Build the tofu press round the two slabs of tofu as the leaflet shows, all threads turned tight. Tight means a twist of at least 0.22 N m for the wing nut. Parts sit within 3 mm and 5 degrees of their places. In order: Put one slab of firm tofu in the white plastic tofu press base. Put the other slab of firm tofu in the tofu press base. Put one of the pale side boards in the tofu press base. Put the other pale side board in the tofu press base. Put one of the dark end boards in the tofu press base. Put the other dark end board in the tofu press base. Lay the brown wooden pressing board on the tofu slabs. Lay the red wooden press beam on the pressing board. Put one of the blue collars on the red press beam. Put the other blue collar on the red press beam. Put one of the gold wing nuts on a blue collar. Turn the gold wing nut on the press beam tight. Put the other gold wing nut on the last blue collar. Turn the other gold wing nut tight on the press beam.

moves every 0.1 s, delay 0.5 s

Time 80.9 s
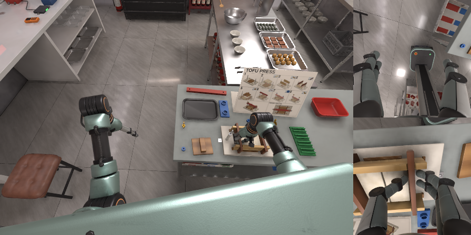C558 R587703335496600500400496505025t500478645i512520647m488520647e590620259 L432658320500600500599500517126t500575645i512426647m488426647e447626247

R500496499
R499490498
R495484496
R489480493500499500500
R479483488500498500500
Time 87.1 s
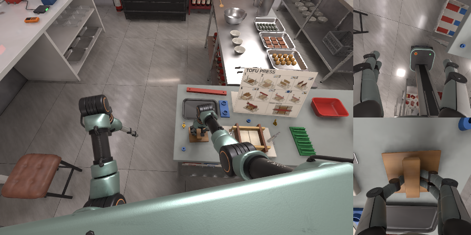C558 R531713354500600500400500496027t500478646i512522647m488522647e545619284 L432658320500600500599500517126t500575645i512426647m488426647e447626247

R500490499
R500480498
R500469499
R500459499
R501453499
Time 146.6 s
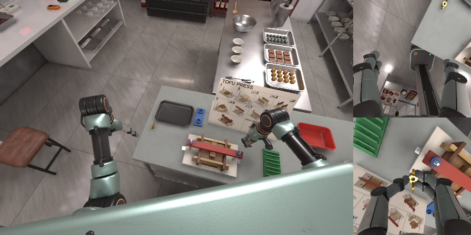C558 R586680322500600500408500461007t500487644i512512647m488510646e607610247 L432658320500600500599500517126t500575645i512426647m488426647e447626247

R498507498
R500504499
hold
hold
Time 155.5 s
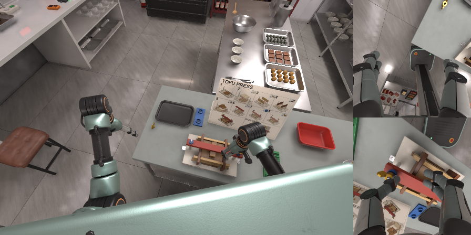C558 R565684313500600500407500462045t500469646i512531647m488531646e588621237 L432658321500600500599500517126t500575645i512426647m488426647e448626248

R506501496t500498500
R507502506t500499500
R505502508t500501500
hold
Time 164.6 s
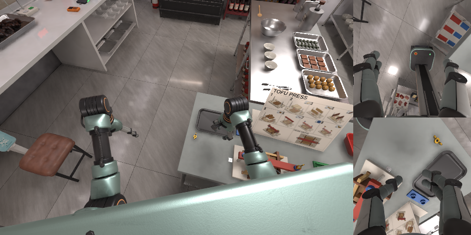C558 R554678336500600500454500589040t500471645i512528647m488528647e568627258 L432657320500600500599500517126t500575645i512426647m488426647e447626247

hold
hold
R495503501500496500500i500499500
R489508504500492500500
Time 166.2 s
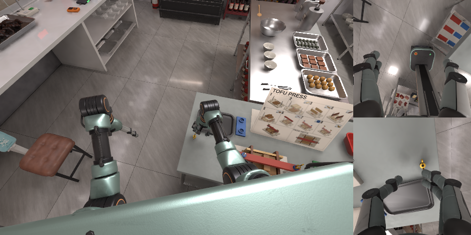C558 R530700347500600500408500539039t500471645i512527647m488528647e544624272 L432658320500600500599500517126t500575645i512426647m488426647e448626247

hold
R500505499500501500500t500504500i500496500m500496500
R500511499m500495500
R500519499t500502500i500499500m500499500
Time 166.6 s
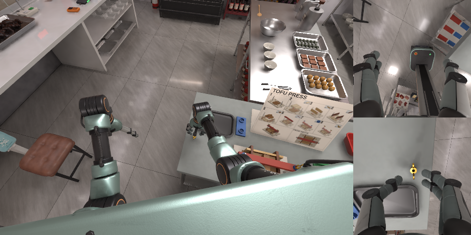C558 R526705349500600499404501527039t500471645i512527647m488528647e542622275 L432658320500600500599500517126t500575645i512426647m488426647e448626246

R500524499t500506499i500495499m500495499
R501520499501501500500t500502500i500499500m500498500
R501514499t500505499i500495499m500495499
R500507499t500499500i500501500m500500501
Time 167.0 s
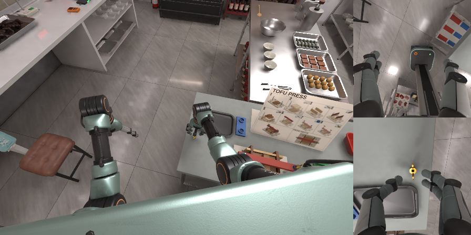C558 R525706350500600500404500527038t500472645i512527647m488527647e542622276 L432658320500600500599500517126t500575645i512426647m488426647e448626247

R500501499i500501500m500501500
Rt500498501
hold
Rt500503500i500496500m500496500
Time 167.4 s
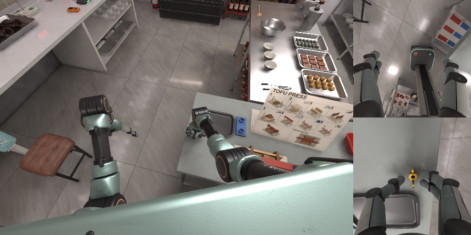C558 R525716349500600500404500528028t500477645i512523647m488523646e542620281 L432658320500600500599500517126t500575645i512426647m488426647e448626246

Rt500504500
Rt500504500i500495500
Rt500504500i500496500m500496500
Rt500504500i500496500m500496500
Rt500504500i500495500m500496500
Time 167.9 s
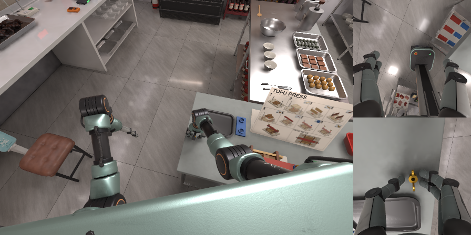C558 R525718350500600500404500528029t500476645i512523646m488523646e542619282 L432658320500600500599500517126t500575645i512426647m488426647e448626247

Rt500504500m500496500
Rt500504500i500496500m500496500
Rt500504500i500495500m500496500
Rt500499500i500495500m500495500
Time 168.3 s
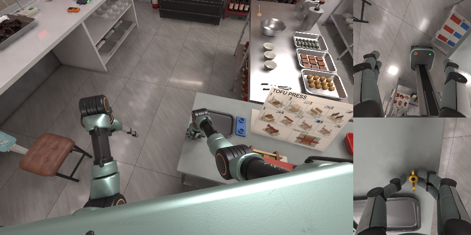C558 R525718350500600500404500528020t500481645i512518646m488518646e542619282 L432658320500600500599500517126t500575645i512426647m488426647e448626247

Rt500504499i500497499m500497499
Rt500512495i500492496m500492496
Rt500521491i500487494m500487494
Rt500521489i500486493m500486493
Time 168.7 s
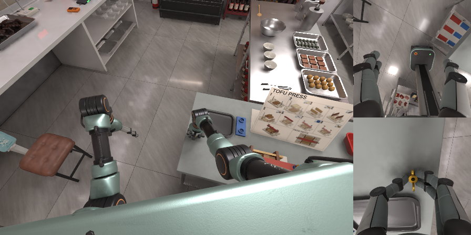C558 R525717350500600500404500528012t500485645i512513647m488514647e542619282 L432658320500600500599500517126t500575645i512426647m488426647e448626247

Rt500520490i500485494m500485494
R500496499m500484493
R501492498500499500500
R504485497500497500500
R508478493500493500500
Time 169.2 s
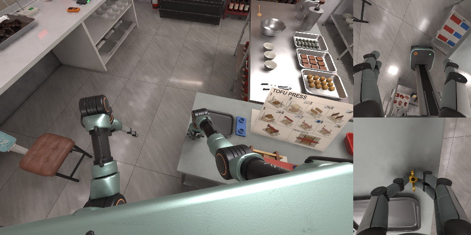C558 R525718349500600500404500528008t500487645i512511646m488512646e542619282 L432658320500600500599500517126t500575645i512426647m488426647e448626247

R516473488500487500500
R524472483500481500500
R531474479500476500500
R536475476500472500500
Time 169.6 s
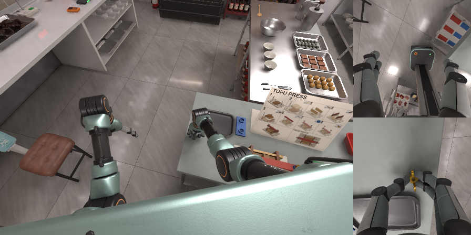C558 R526715349500600500404500527007t500487644i512511646m488512646e542620280 L432658320500600500599500517126t500575645i512426647m488426647e448626246

R538476474499469500500
R538477474499469500500
R538476474500470500500
R537476475500470500500
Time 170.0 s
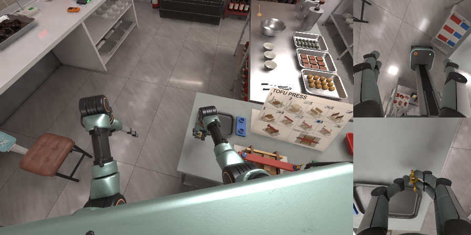C558 R534704344500600501400500505007t500487644i512511646m488512646e547625269 L432658320500600500599500517126t500575645i512426647m488426647e448626247

R537476475500470499500
R538477475499471500500
R538477475499471500500
R537477475500471500500
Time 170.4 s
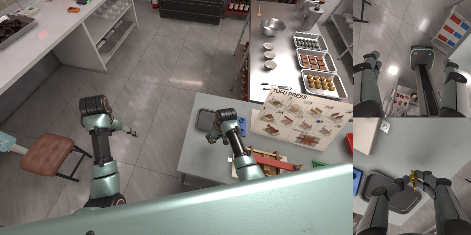C558 R550694333499600500408499460007t500487644i512511646m488512646e561628256 L432658320500600500599500517126t500575645i512426647m488426647e447626247

R533482477500473500500t500516493i500487494m500485494
R527489481500477500500t500514494i500489495m500487494
R519497486499484500500t500512495i500490496m500488495
R511504491499491500500
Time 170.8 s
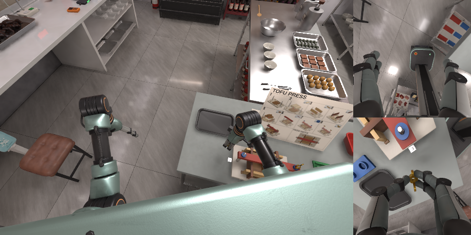C558 R569682321500600500440500420007t500487644i512511646m488512646e589621244 L432658320500600500599500517126t500575645i512426647m488426647e447626247

R504506495500495500500
R500505498
R500503498
hold
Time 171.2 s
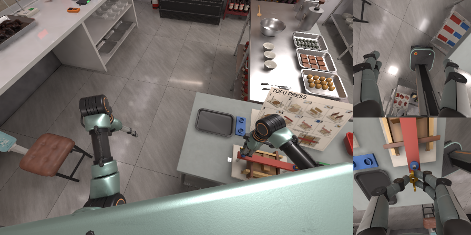C558 R580677314500600500469500405007t500487645i512511646m488512646e607609240 L432658320500600500599500517126t500575645i512426647m488426647e447626247

hold
R499499499
hold
R499500500499500501500
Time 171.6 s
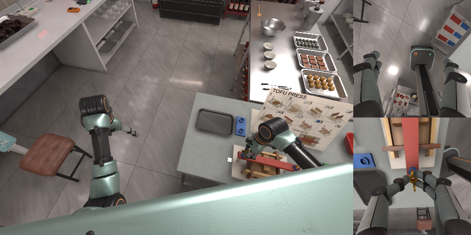C558 R582680312500600500475500403008t500487645i512511646m488512646e610607239 L432658320500600500599500517126t500575645i512426647m488426647e447626247

R499502500499500503500
R500507499499500503500
R500510499499500502500
R499509499
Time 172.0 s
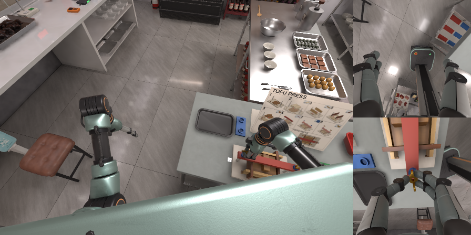C558 R582680312500600500475500403008t500487645i512511646m488512646e610607239 L432658320500600500599500517126t500575645i512426647m488426647e447626247

R499505499
R499502499
R499501499500501500500t500514494m500487495
R499500499500508500500t500516493i500488495m500486494
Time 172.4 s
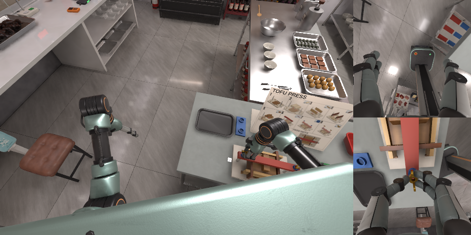C558 R582683312496600498475497403008t500487645i512511646m488512646e609607239 L432658320500600500599500517126t500575645i512426647m488426647e447626247

R500500499500517500500t500518491i500486494m500484493
R500501498500530500500t500519491m500483493
R500500498500541500500
R500500498500546500500i500486494
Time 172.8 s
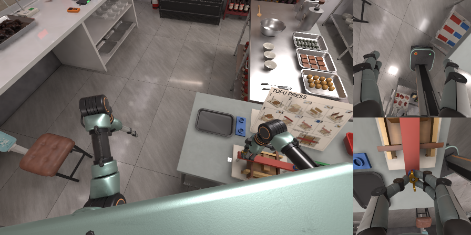C558 R583685312496600498475497403007t500487645i512511646m488512646e608609240 L432658321500600500599500517126t500575645i512426647m488426647e447626247

R500500498500549500500
R500500498500550500500
R500500498500549500500
R500500498500549500500
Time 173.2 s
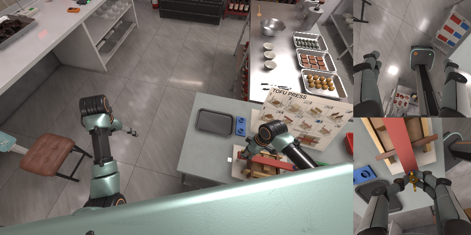C558 R583685312495600499438496422007t500487645i512511646m488512646e609608239 L432658321500600500599500517126t500575645i512426647m488426647e447626247

R500500498500549500500
R500500498500549500500
R499500498500549499500
R499500498500548499500
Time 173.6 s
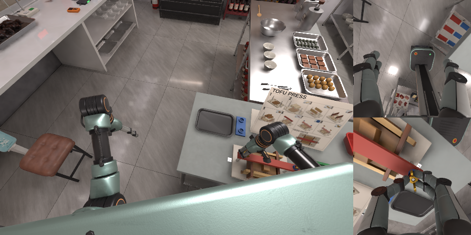C558 R583685312496600502403496474007t500487645i512511646m488512646e610607238 L432658321500600500599500517126t500575645i512426647m488426647e447626247

R499500498500544500500
R500500498500536500500
R500500498500524500500
R500500498500512500500
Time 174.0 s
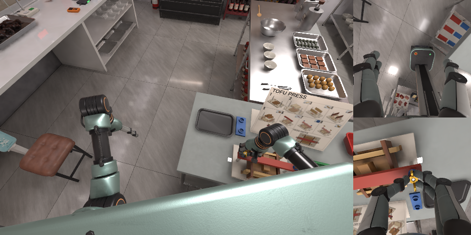C558 R583685311498600504411496546007t500487645i512511646m488512646e610606236 L432658321500600500599500517126t500575645i512426647m488426647e447626247

hold
hold
Rt500514494i500489496m500487495
Rt500505498i500496498m500495498
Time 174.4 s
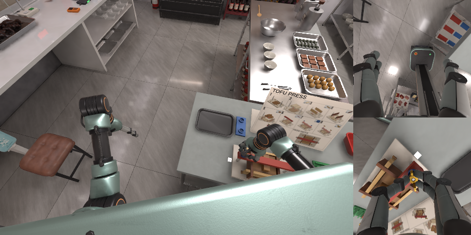C558 R583685311501600504454496589007t500487645i512511646m488512646e608608235 L432658321500600500599500517126t500575645i512426647m488426647e447626247

Rt500499500i500501500m500501500
Rt500498500i500502500m500502500
Rt500497500i500503500m500503500
Rt500496500i500504500m500504500
Rt500488500i500514500m500513500
Rt500485501i500521500m500517500
Rm500513500
Rt500493500i500508500
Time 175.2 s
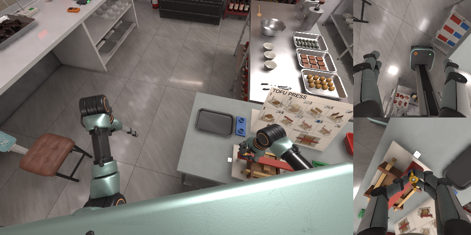C558 R583685311501600504457496590011t500485645i512513646m488515647e608608235 L432658320500600500599500517126t500575645i512426647m488426647e447626247

Rt500497500i500501500m500501500
Ri500498500
R499498500t500499500
R498495506498500500500
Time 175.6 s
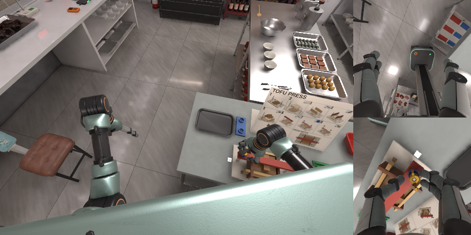C558 R583685311501600504457497590037t500473645i512528646m488528647e607608235 L432658320500600500599500517126t500575645i512426647m488426647e447626247

R495492511496499501500
R487493506497495501500
R480497499499491500500
R477499503500487500500
R479498512500485500500
